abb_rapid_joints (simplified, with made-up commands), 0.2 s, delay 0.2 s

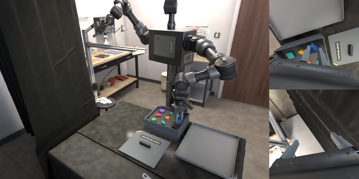R joints 161 32 -147 121 -81 -12 -130, 528 -471 657, 60 -62 -50, 80 44 41, 110. L joints 77 56 -105 115 -69 -17 41, 405 367 153, 0 0 -100, 96 -27 0, 26. Torso joints 859. Base. Camera 1201 874 815, -58 -69 -43, -75 66 -4
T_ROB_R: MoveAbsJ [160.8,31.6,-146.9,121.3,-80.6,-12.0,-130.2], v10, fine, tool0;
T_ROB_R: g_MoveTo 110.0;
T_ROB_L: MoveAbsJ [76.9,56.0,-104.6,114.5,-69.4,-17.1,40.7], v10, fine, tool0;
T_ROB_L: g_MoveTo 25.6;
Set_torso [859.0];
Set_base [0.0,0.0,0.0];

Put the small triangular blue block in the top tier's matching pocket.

T_ROB_R: MoveAbsJ [160.9,31.6,-146.9,121.5,-80.7,-12.0,-130.1], v10, fine, tool0;
T_ROB_L: MoveAbsJ [72.2,50.0,-104.8,109.6,-66.1,-20.0,41.5], v150, fine, tool0;
T_ROB_L: g_MoveTo 0.2;
Set_base [0.0,0.1,0.0];
